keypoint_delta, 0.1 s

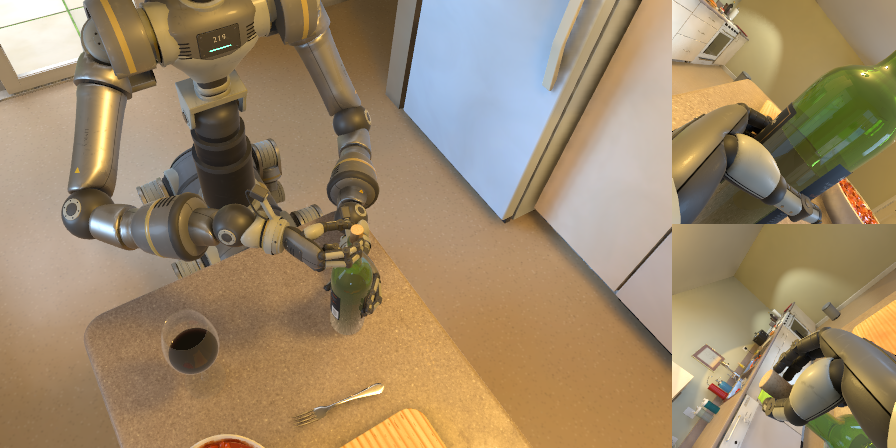R 55 764 529, 93 0 37, 37 0 -93, 27, tips 13 20 104, 20 59 105, 5 59 105, -8 34 55, -18 32 49. L 59 968 524, -51 0 -86, -86 0 51, 75, tips 13 8 104, 18 -84 106, 3 -75 105, -10 -76 102, -23 -78 90. Camera 1080, 3 81 59, 100 -3 0

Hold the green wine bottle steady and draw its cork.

R499500501503500493497500507t500503500i500497500m500497500r500500500l500500500 L499502500514499492488500507t497479503i500506501m500506499r500504500l500502501
